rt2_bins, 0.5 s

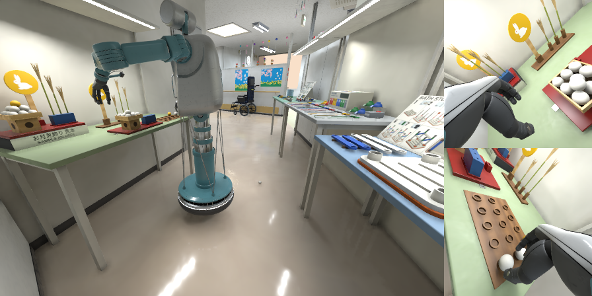R 284 -508 800, 0 0 -100, 98 17 0, 29, tips 15 16 125, 15 78 126, 6 43 74. L 536 187 953, 0 -1 -100, -94 35 0, 56, tips 15 -11 124, 21 -82 125, 4 -82 125. Base. Camera -155 1148 1036, 1 -93 -37, -100 -1 -1

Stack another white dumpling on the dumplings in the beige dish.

0 128 128 108 128 128 128 177 128 128 128 128 128 128 128 128 128 128 128 128 128 128 128 105 128 128 128 128 128 128 128 128 128 128 128 128
